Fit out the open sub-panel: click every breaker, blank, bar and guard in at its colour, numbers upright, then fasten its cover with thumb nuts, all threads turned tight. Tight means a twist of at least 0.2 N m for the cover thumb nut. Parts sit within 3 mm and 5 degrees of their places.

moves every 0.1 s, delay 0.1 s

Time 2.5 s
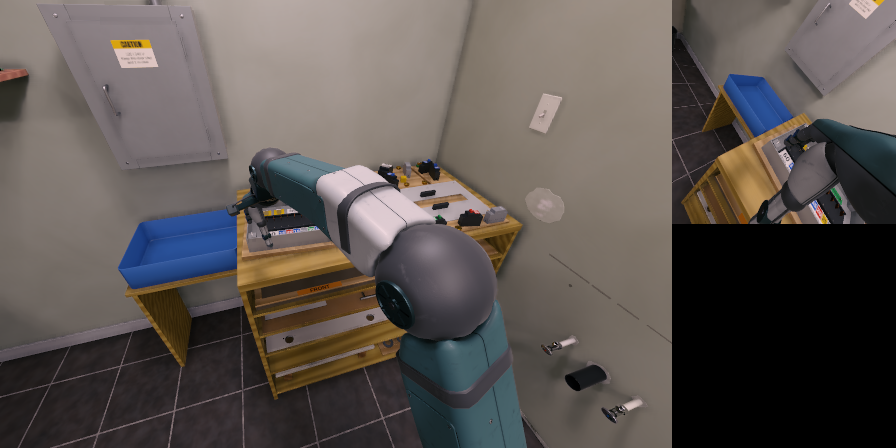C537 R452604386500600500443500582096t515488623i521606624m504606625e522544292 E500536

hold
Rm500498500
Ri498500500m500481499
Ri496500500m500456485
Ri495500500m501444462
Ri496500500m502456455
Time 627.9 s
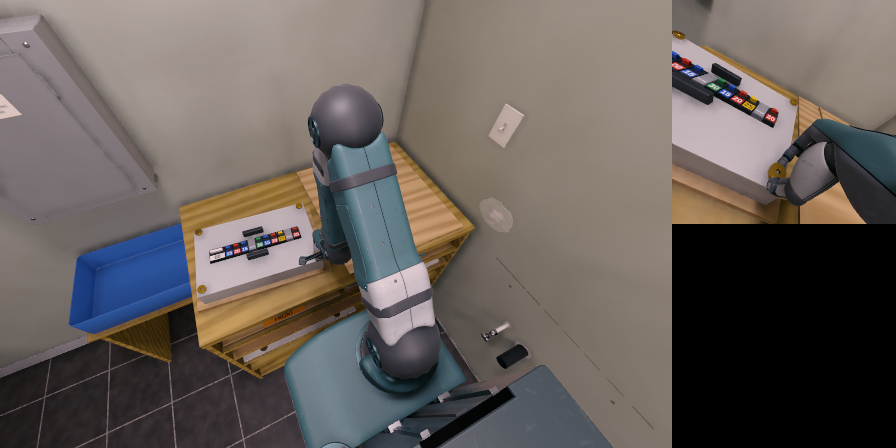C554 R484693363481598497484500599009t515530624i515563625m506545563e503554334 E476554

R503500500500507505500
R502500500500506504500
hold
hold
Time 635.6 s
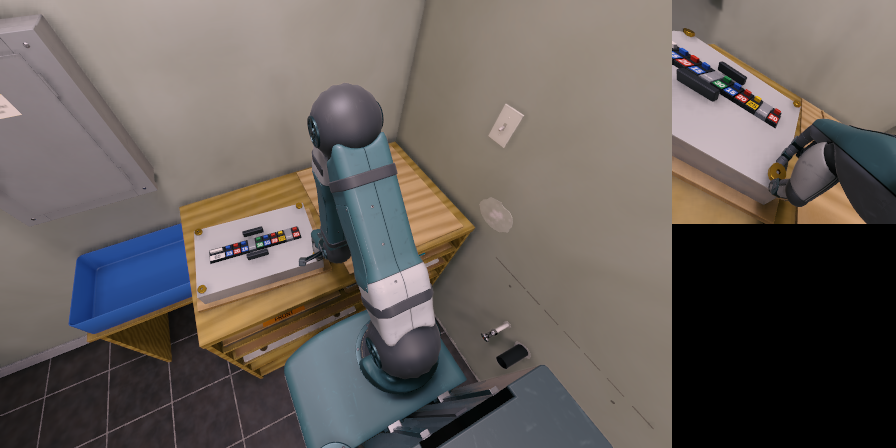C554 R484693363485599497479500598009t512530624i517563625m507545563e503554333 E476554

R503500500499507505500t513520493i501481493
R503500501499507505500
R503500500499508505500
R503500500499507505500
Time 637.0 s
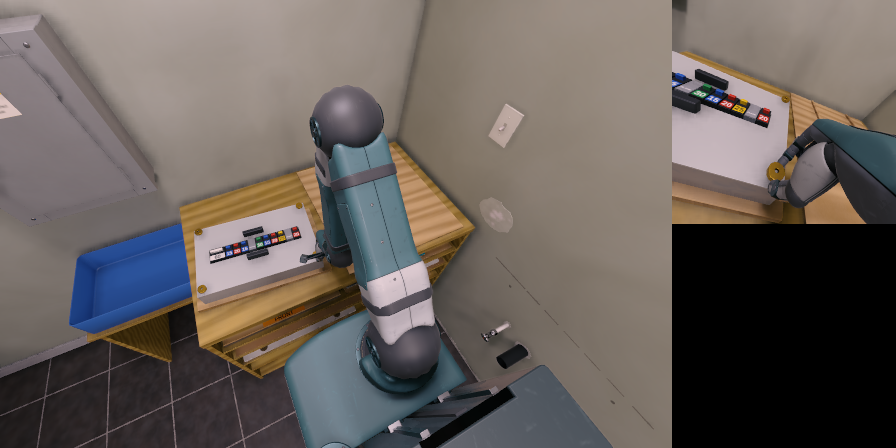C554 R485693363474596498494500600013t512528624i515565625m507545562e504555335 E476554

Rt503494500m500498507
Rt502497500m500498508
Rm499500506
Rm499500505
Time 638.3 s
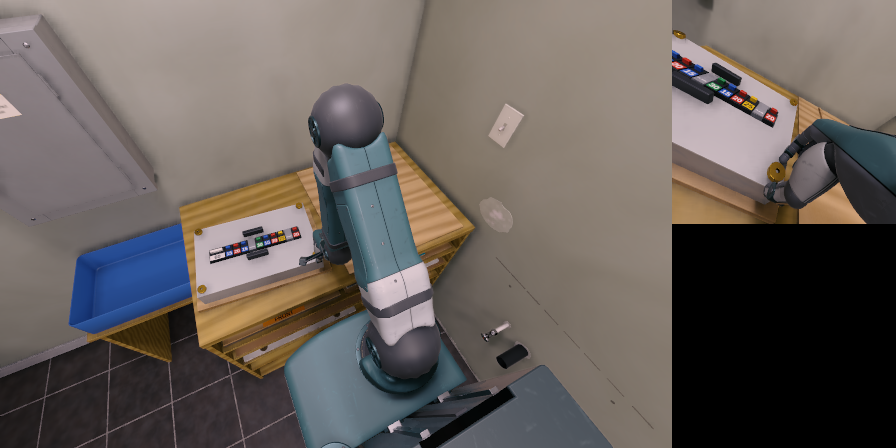C554 R484693363485599497479500598019t515523625i515571625m506543574e504554334 E476554

R496499499506475484500
R496499498508475485500
R497500498509475486500
R498501497510476486500
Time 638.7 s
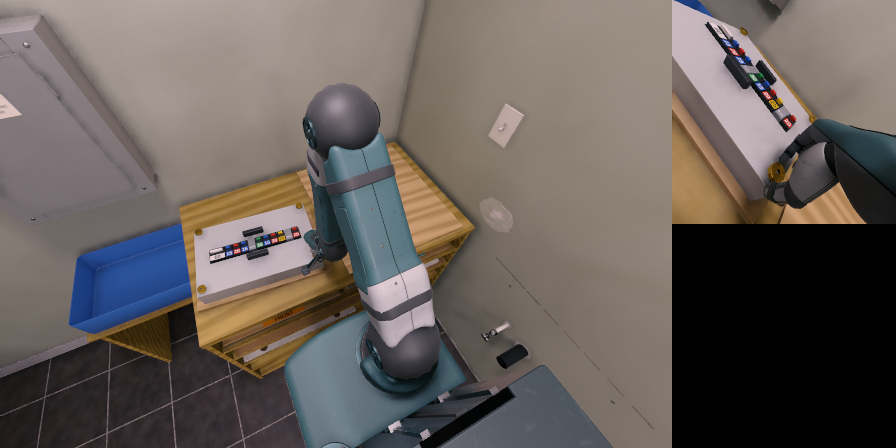C554 R484693363508600506445499584019t515523625i515571625m506543574e502553332 E476554

R498501497510477487500
R498501498509483491500
R499500499506489494500t500506500i500496500
R499500499
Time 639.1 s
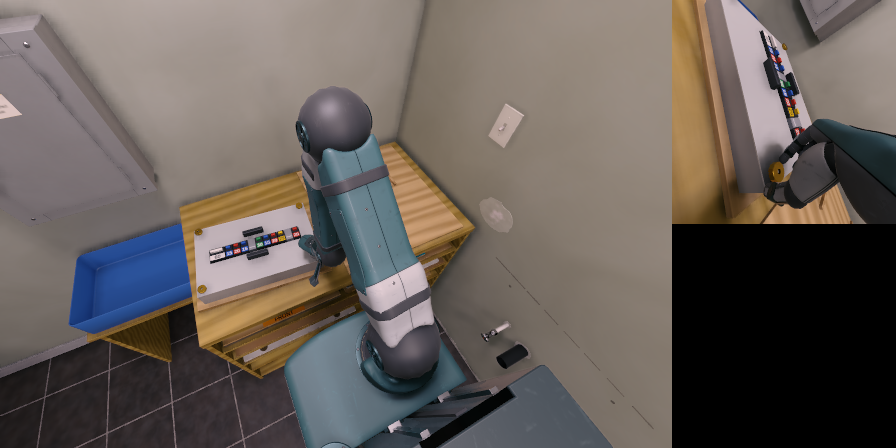C554 R484693363519595523424500565019t515523625i515571625m506543574e500554332 E476554

Ri500496500
R500500500500500500500t500505500i500496500
R500500500t500500499i500496500
Ri500496500
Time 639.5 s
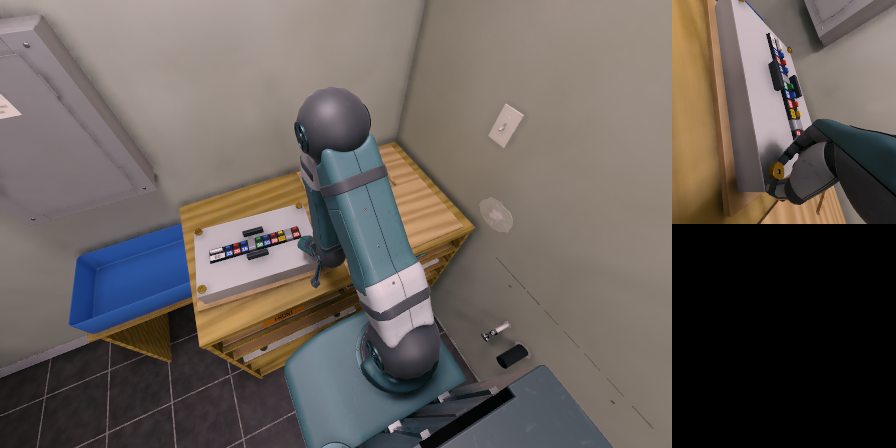C554 R483693363520595525422500562013t515528625i515567625m506543574e499554332 E476554

Rt500502499i500499500
Rt501511498i501493498m500500499
Rt502519495i502486495m500500497
Rt502523493i503481493
Rt501516496i502487496m500500497
R500500501499503502500t501517495i502486495m500500497
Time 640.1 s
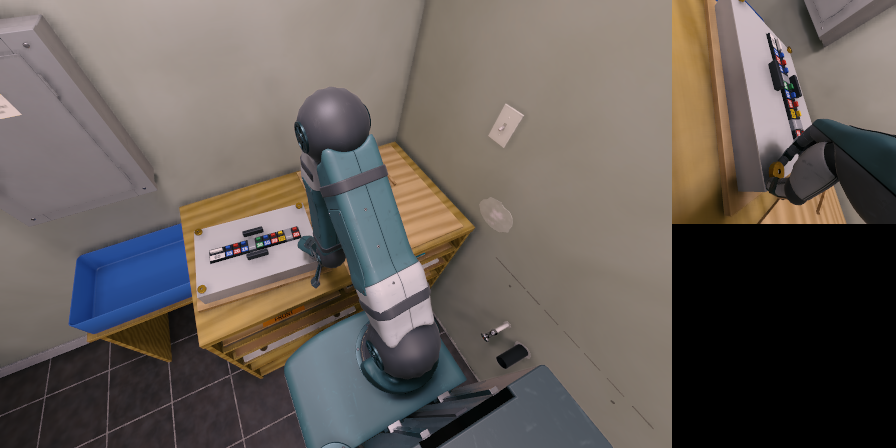C554 R484693362520595525422500563009t516530624i515564625m506543571e499554332 E476554

R500500501497505503500t501519494i502483494m500500497
R500500501496506503500t502521493i503481494m500500497
R500500501496507504500t502518494i503485495m500500497
R500499501497507504500t501511497i502491498m500500497
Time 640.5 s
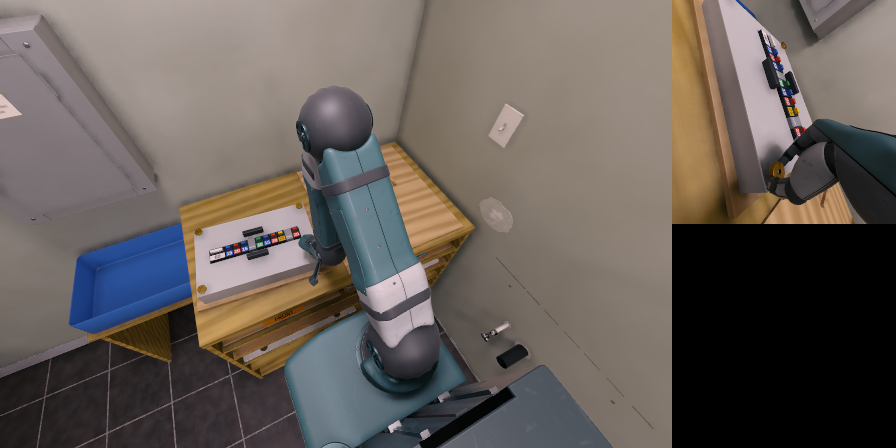C554 R484693363518596519427500568008t515530624i515564625m506543568e500554331 E476554

R500499501497507504500t501509498i501493498m500500497
R500500502496507503500m500500497
R501500502497507503500m500501498
R501500501497506504500t503511497
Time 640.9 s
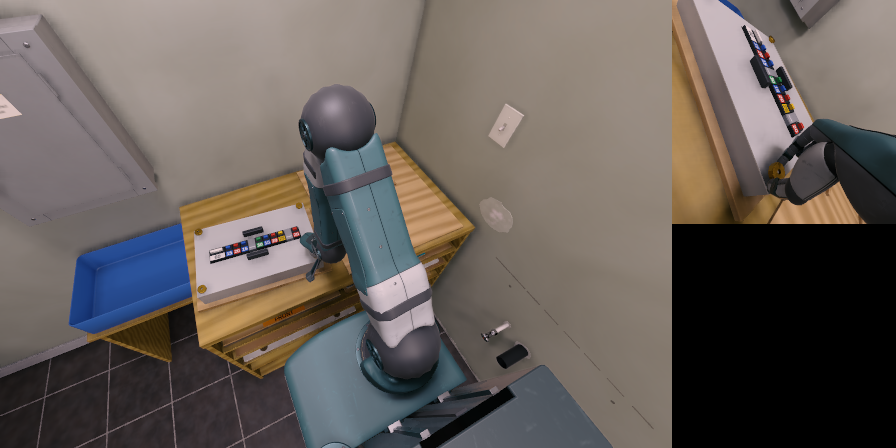C554 R484693363515598513433500574009t514529624i516564625m506543564e501553331 E476554

R501500501497506504500t503513497i500491498m500502499
R501500501497507504500t503511497i500494498
R501500501497507504500t504512497i501492498
R501500501497507504500t504514496i501490497
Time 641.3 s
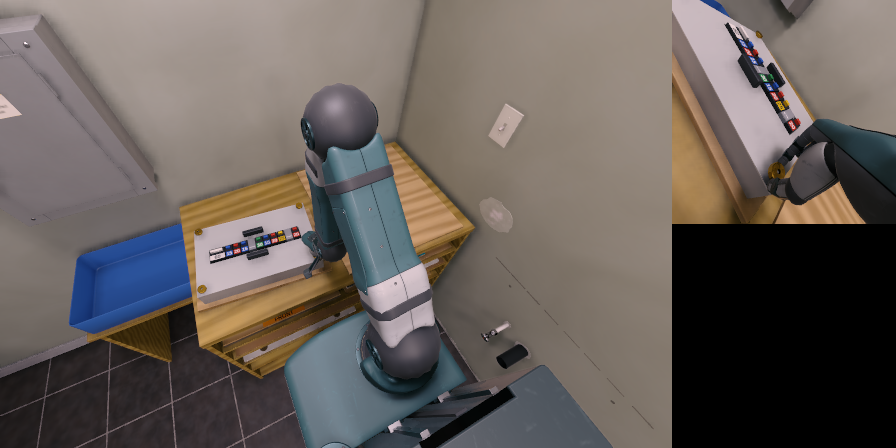C554 R484693363510599507442500581010t513530624i515564625m506545563e501553331 E476554

R501500501498506504500t505516496i501488497
R501500501498506504500t506518495i502486496
R501500501498507504500t506520494i502485495
R502500501498507504500t507522493i503483494
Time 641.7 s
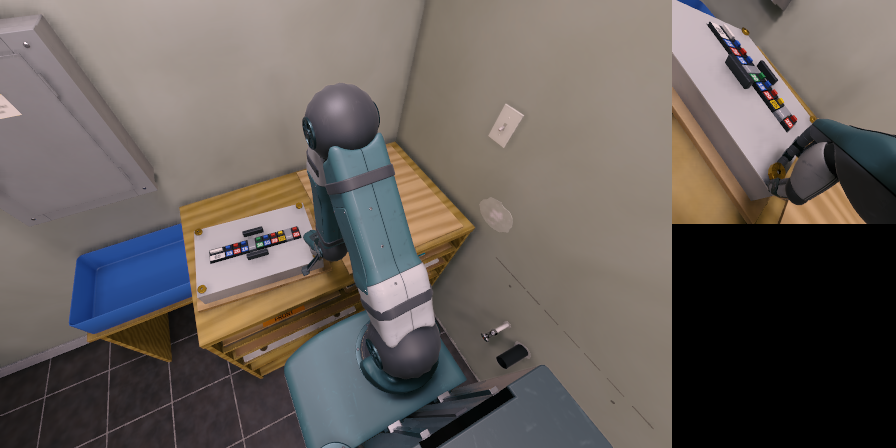C554 R484693363505600503450500586009t512530624i516563625m506545563e502553332 E476554

R502500501498507504500t508522493
R502500501498507504500
R502500501498507504500
R502500501498507504500
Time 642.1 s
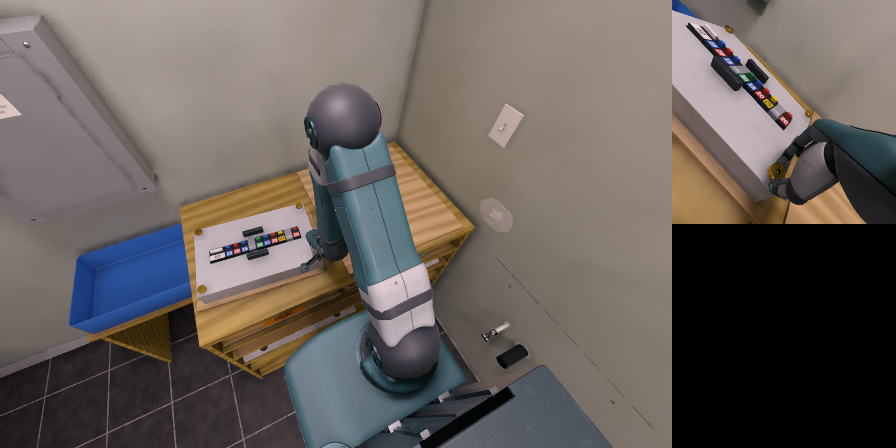C554 R484693363499600500459500591009t511530624i517563625m506545563e502553332 E476554

R502500501498507504500
R502500501498507504500t510521493
R502500501498507504500
R502500501499507504500t512521493
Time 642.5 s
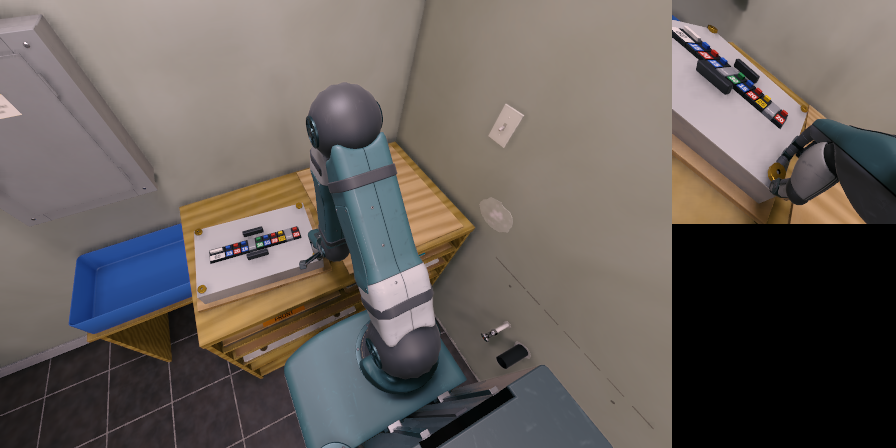C554 R484693363494600498466500594009t511531624i517563625m506545563e503553332 E476554

R502500501499507504500
R503500501499507505500
R503500501499508505500
R503500501499508505500t514521493
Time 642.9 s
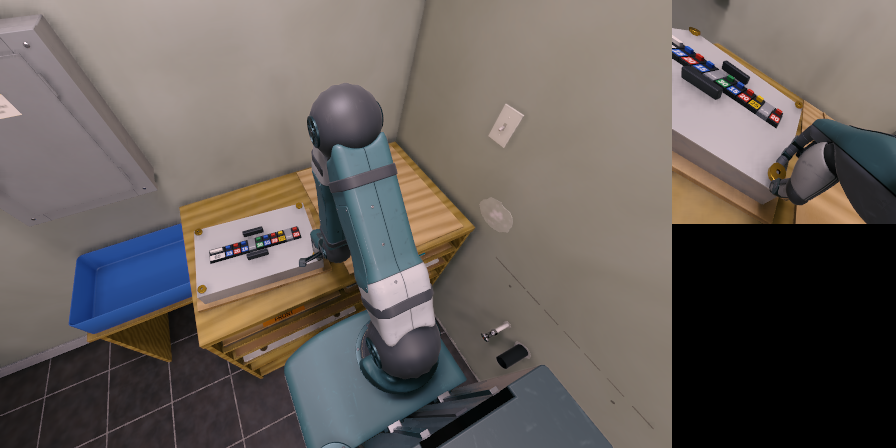C554 R484693363487599497475500597009t511531624i517563625m506545563e503554333 E476554

R503500501499507505500
R503500500499507505500
R503500500499507505500
R503500501499508505500t515522493i500483494
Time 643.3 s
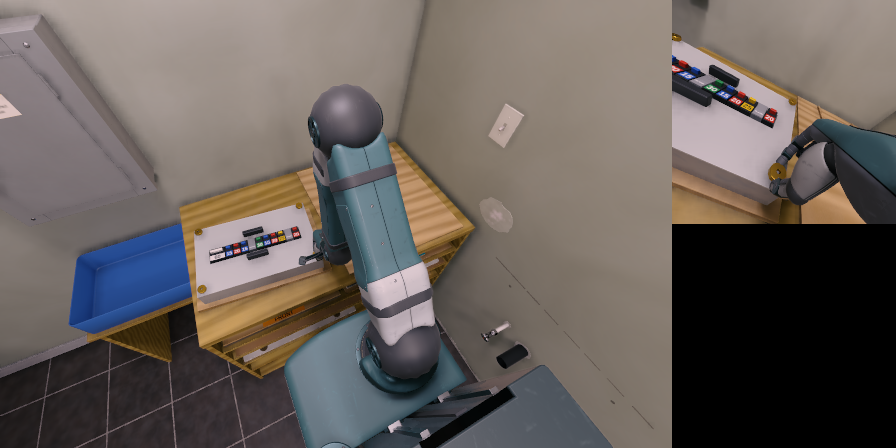C554 R484693363479598497486500599009t510531624i518563625m506545563e503554334 E476554

R504500501499507505500
R503500501500505503500
hold
hold
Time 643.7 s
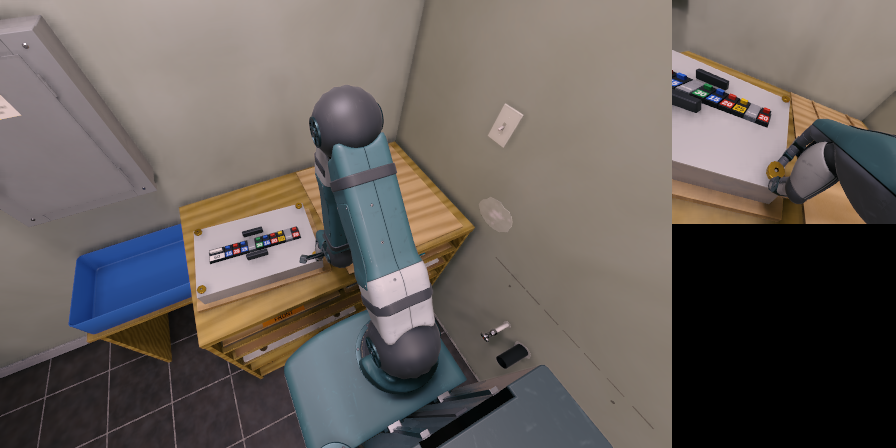C554 R484693363474596498494500600008t513532624i515564625m506545563e503555335 E476554

hold
Rt507510497i501491497
Rt499500500i500500501
R499500501t500498500i500502500
Rt501496500i500504500
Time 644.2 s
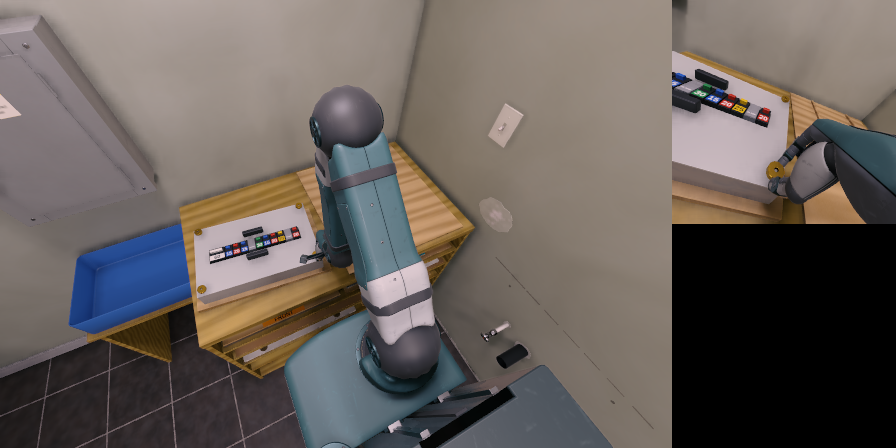C554 R485693363474596498494500600009t512531624i515564625m506545563e504555335 E476554

Rt503492500i500507500m500500502
Rt504492500i500507500m500498506
Ri500503500m500499506
Rt501499500m500500506
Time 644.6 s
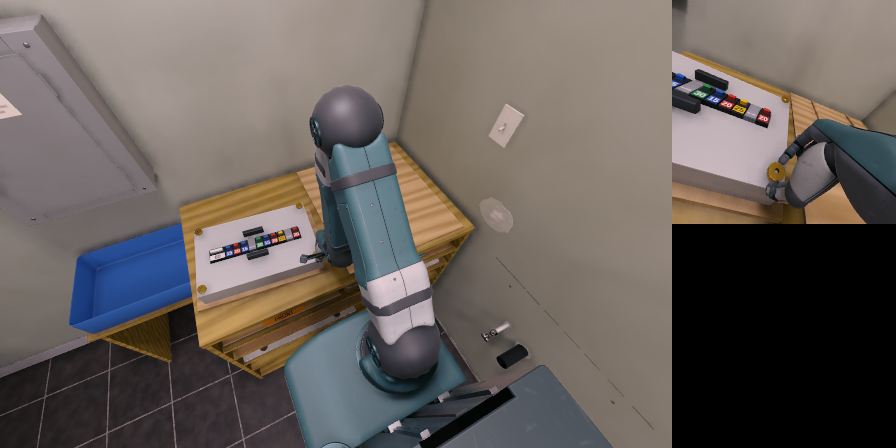C554 R485693363474596499494500600019t514524624i515570625m506545565e504555335 E476554

Rm500500506
hold
Rm500499504
hold
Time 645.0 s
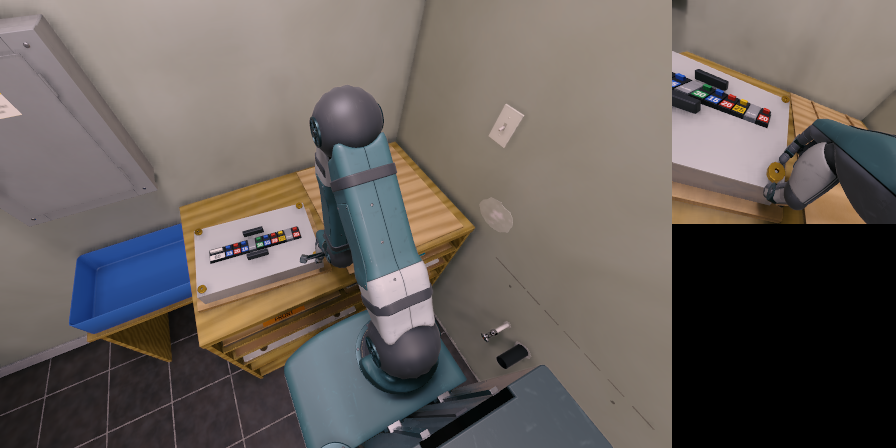C554 R485693363474596499494500600020t515522624i515571625m506544572e504555335 E476554

hold
R498493504
R495483510t500493500i500506500
R491467517500499500500t500482500i500518500
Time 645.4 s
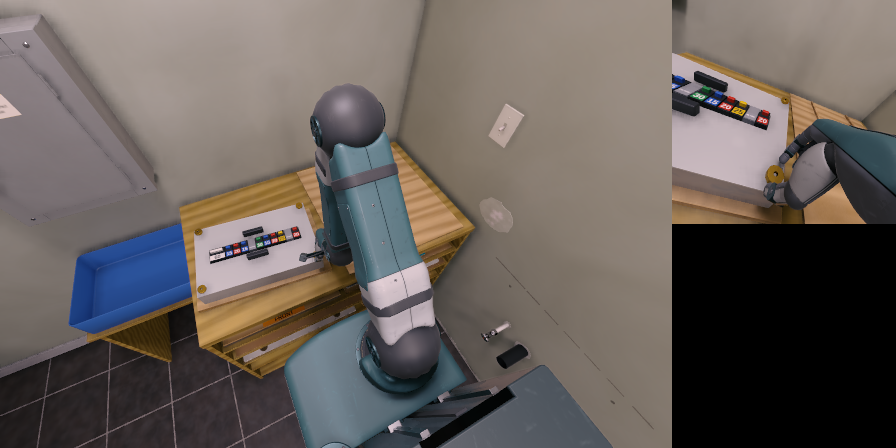C554 R484691364474596498494500600020t515522624i515571625m506543574e504554334 E476554

R489453521t500471500i500529500
R491443516t500472499i500526499
R496443508t500480498i500518498
R499456501
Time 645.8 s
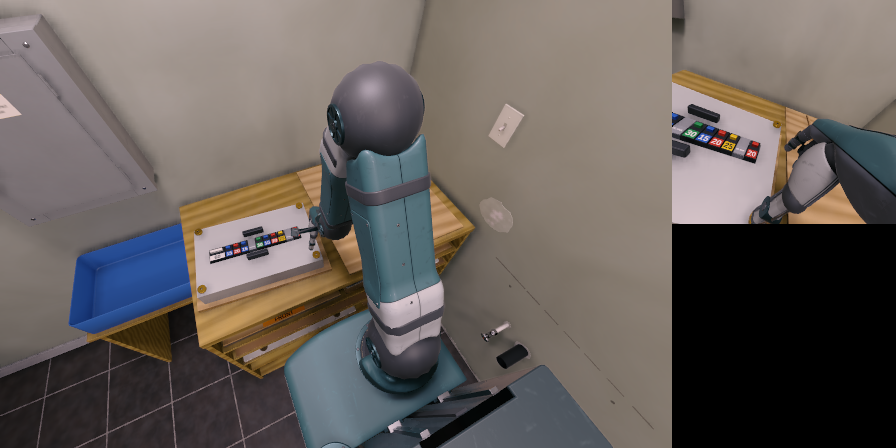C554 R480671371474596498493500600064t515493624i515600625m506543574e511541318 E476554

R501472498
R500487499
R500496500
hold
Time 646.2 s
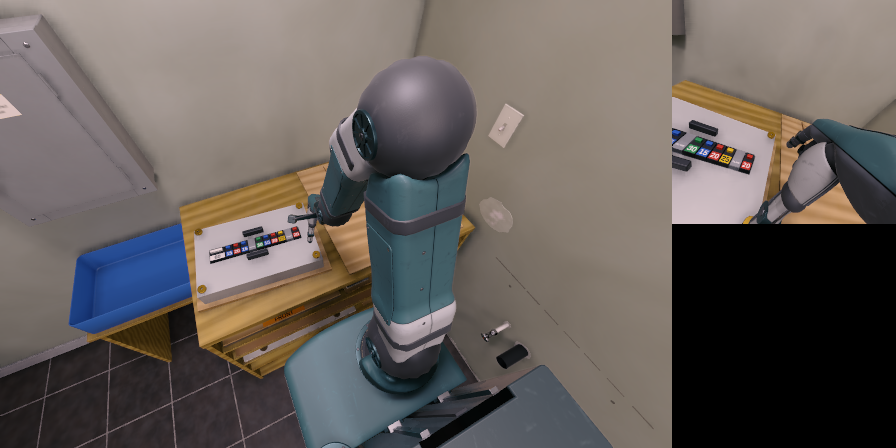C554 R481661371474596498493500600072t515488623i515605624m506543574e517534304 E476554

hold
hold
R499506500502495497500t500505502i500495502
R498513500503489493500t500512502i500489502
R497522500506481487500t500511501i500489501
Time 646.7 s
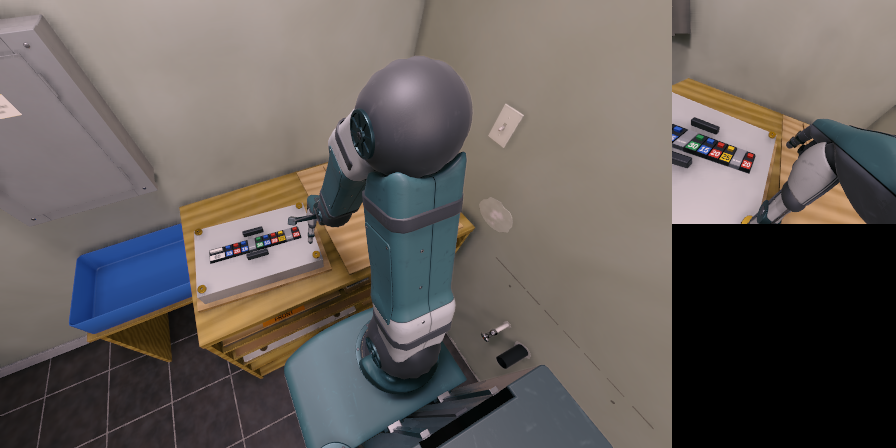C554 R480662371477597499489499599069t515489624i515603625m506543574e516534305 E476554

R497530498508475483500t500512500i500487500
R498534494510472481500i500490500
R500534489510471481500i500488500
R502534485510471481500t500503498i500488500
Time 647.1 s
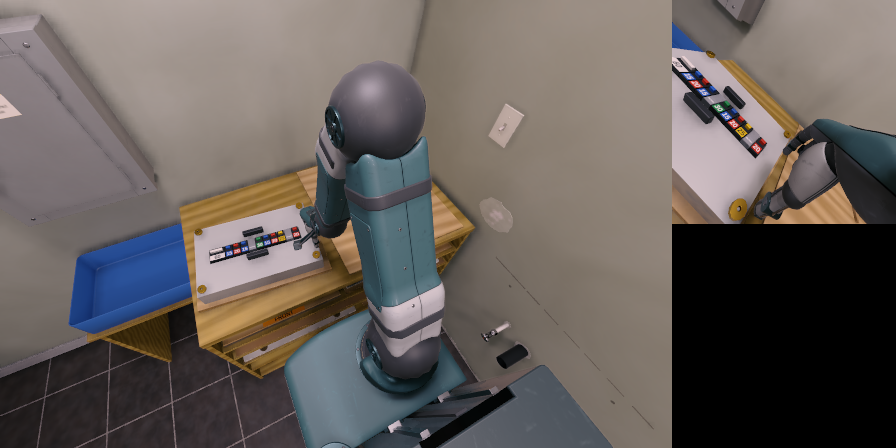C554 R481675369501600507453494588047t515504625i515588625m506543574e510540315 E476554

R504533482510473482500t500509500i500489500
R504526484508478486500t500512500i500489500
R503517489505485490500t500511500i500495500
R502509493502493495500t500510500i500495500
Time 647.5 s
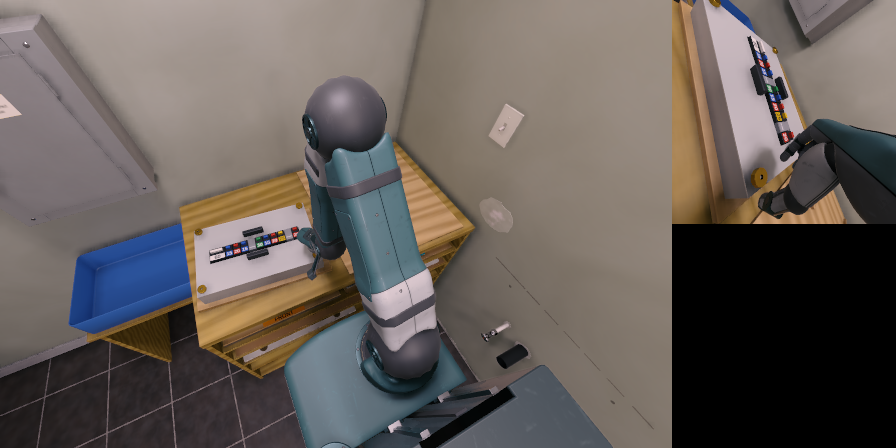C554 R483687364519595523424499565031t515513625i515574626m506543574e503548325 E476554

R501503497501498499500t500501500i500498500
Rt501503500i501492499m500500499
Rt500503500i500499500m499500500
Rt500505500
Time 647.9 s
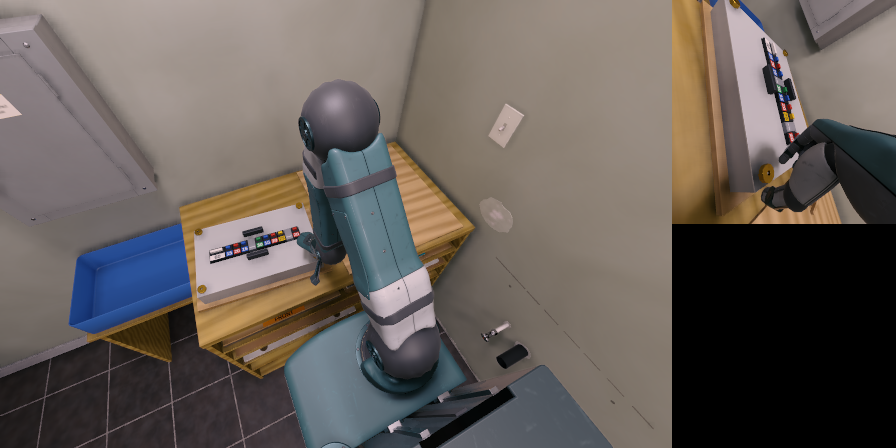C554 R483689363520595525422500562025t515517625i515570625m506543574e501550327 E476554

Ri500499500
Rt500503500i500501500
R499500500m501500500
hold
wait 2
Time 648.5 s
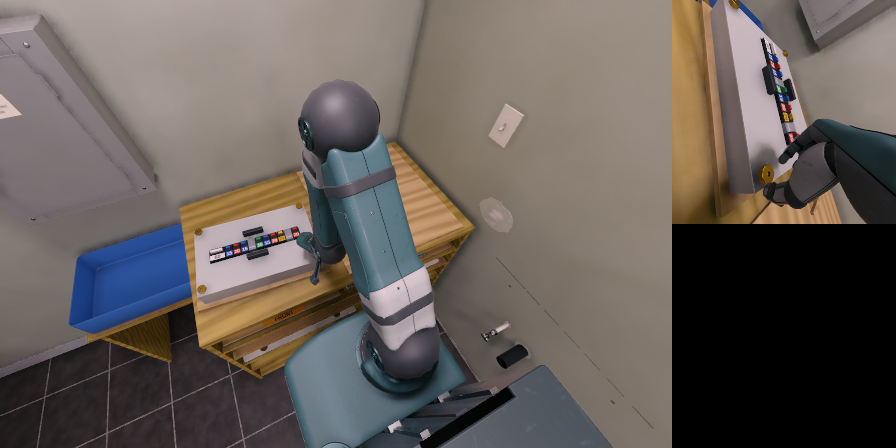C554 R483689363520595525422500562019t515523625i516570625m507543574e501550327 E476554

R501504499
R501509499
R501511500
R500511500
R500507499
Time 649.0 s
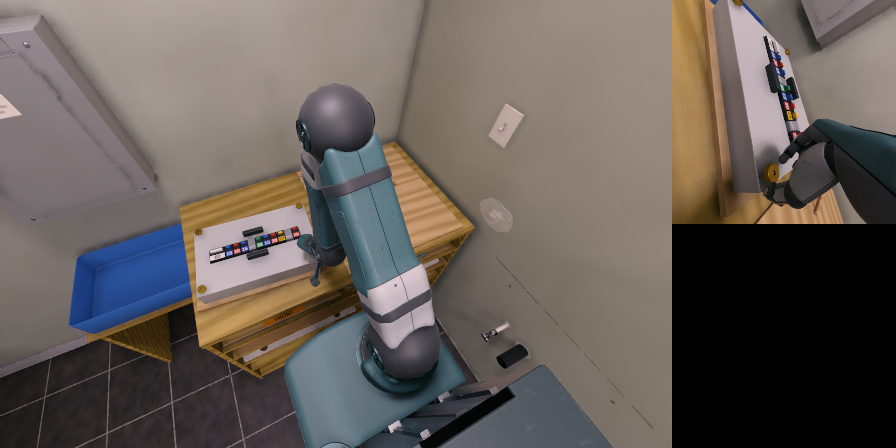C554 R483691362520595525422500563019t515523625i516570625m507543574e500552330 E476554

hold
hold
Rt500506500i500495500
hold
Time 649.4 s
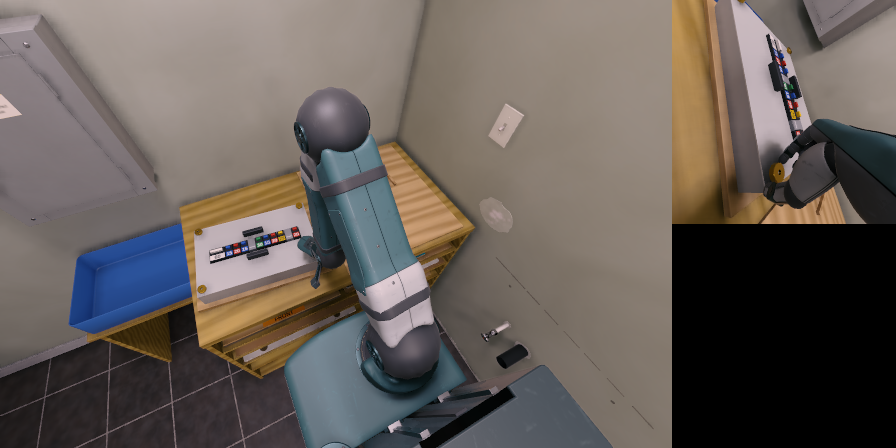C554 R483693362520595525422500562019t515523625i516570625m507543574e499554332 E476554

hold
Rt500505500i500495500
Rt500501500i500499500
Rt500508498i501492498m500500499
Rt501516495i502484495m500500497
Rt502521493i503479493
Ri503480493m500500497
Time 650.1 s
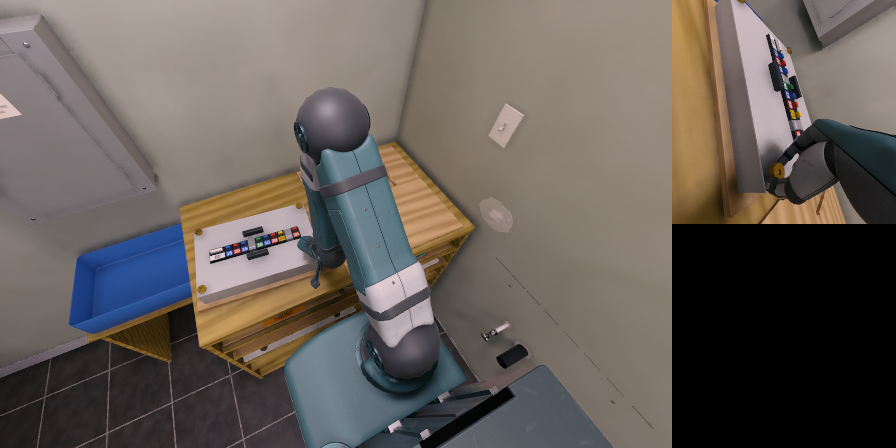C554 R483693362520595525422500563010t516529624i515565625m507543572e499554332 E476554

R500500501498502501500t501521493i503479493m500500497
R500500501497505503500m500500497
R500499501496507504500m500500497
R500499501496507504500m500500497
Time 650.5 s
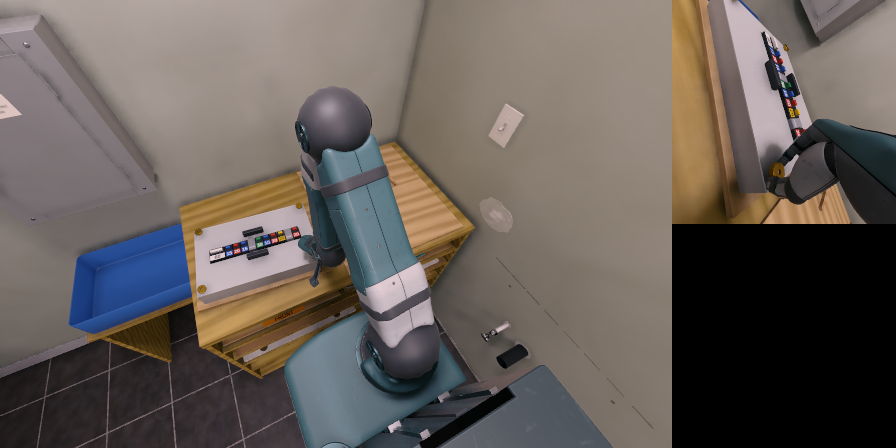C554 R484693362519596522424500565009t516530624i515564625m507544569e499554331 E476554

R500499502496506503500
R501499501497506503500m500500497
R501500501497507504500
R501500501497507504500m500500497
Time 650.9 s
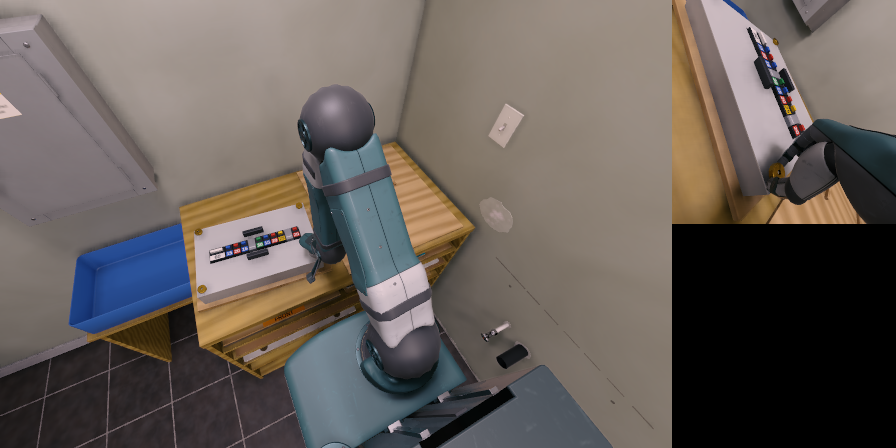C554 R483693362516598515432500573009t514530624i515563625m507544566e500553331 E476554

R501499502497507503500
R502499502497507503500
R502499501497507504500t504521493m500501499
R501500501497507504500
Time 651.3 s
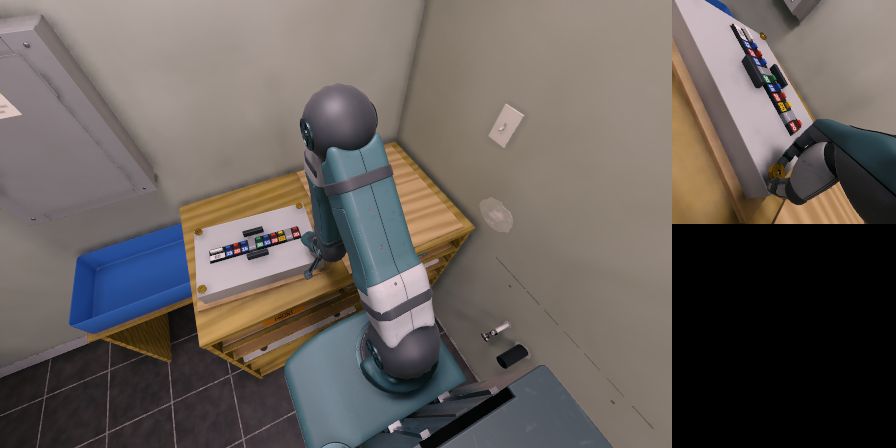C554 R484693363512599509439500579008t514530624i515563625m507544563e501553331 E476554

R501500501497507504500
R502499501498507504500
R502499501498506503500
R502500501498506503500
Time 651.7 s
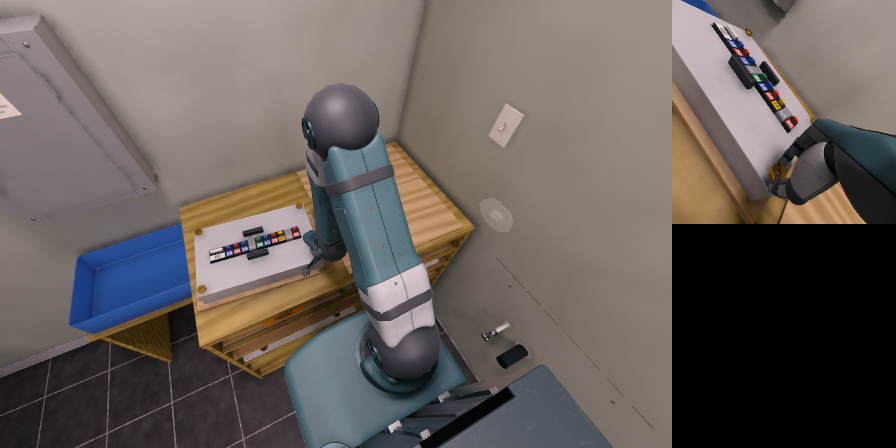C554 R484693363506600504448500585009t512530624i515563625m507545563e502553331 E476554

R502500501498507504500t507521493i503481493
R502499501498507504500
R502499501498507504500
R503500501498507504500
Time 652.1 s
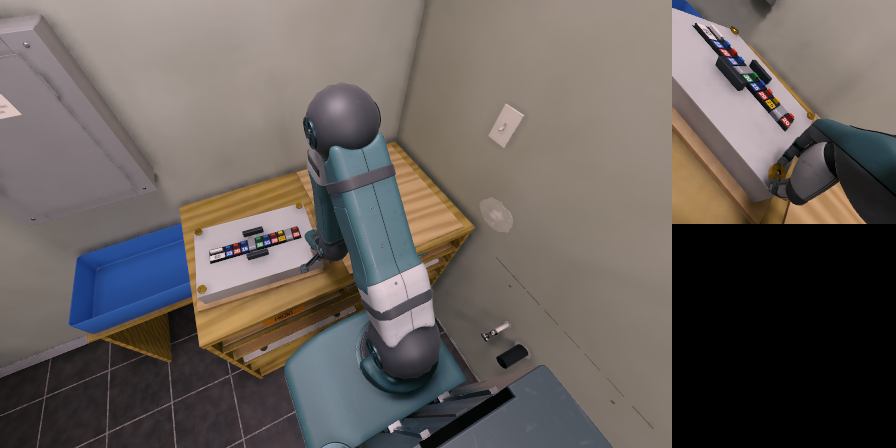C554 R484693363501600501456500590009t512530624i515563625m507545563e502553332 E476554

R503500501498507504500
R503500501498507504500t509521493
R503500501498507504500
R503500500498507504500
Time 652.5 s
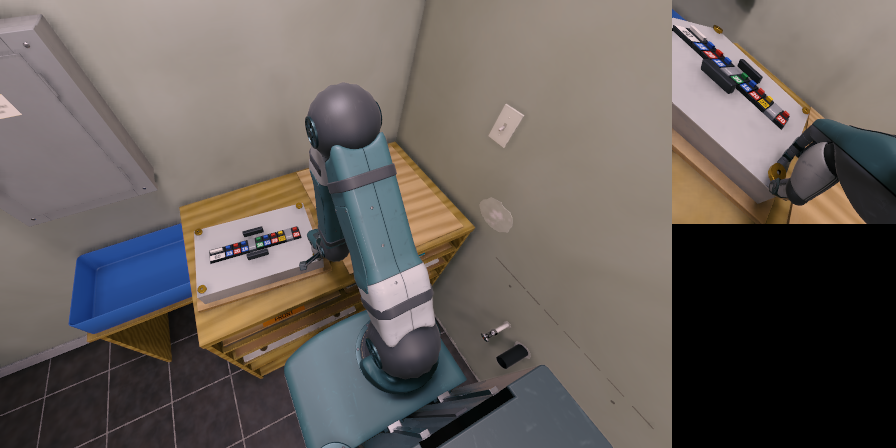C554 R484693363495600498465500594009t511530624i515563625m507545563e503553332 E476554

R503500500498507505500
R503500500499508505500
R503500500499507505500t511521493i503482494
R503500500498507504500
